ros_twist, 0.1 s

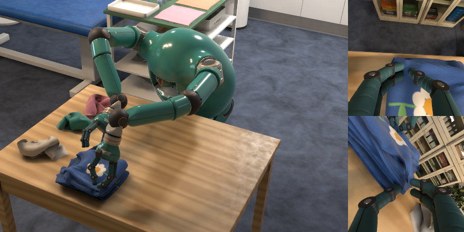R 692 136 842, 88 28 -37, 46 -41 79, 16, tips 0 -18 145, 12 16 146, -12 16 147. L 804 333 851, 49 7 -87, 28 -96 8, 6, tips 0 12 146, 12 -11 146, -12 -11 147. Base. Camera 1564 1399 1978, -61 -57 -55, -70 72 2

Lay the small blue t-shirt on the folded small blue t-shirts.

right_twist: {linear: {x: -0.035, y: -0.005, z: 0.017}, angular: {x: 0.00, y: 0.00, z: 0.00}}
right_gripper: {position: 0.017}
right_thumb: {thumb_x: 0.000, thumb_y: 0.000, thumb_z: 0.000}
right_index: {index_x: 0.000, index_y: 0.000, index_z: 0.000}
right_middle: {middle_x: 0.000, middle_y: 0.000, middle_z: 0.000}
left_twist: {linear: {x: 0.000, y: 0.000, z: 0.000}, angular: {x: 0.00, y: 0.00, z: 0.00}}
left_gripper: {position: 0.007}
left_thumb: {thumb_x: 0.000, thumb_y: 0.000, thumb_z: 0.000}
left_index: {index_x: 0.000, index_y: 0.000, index_z: 0.000}
left_middle: {middle_x: 0.000, middle_y: 0.000, middle_z: 0.000}
cmd_vel: {linear: {x: 0.000, y: 0.000}, angular: {z: 0.00}}
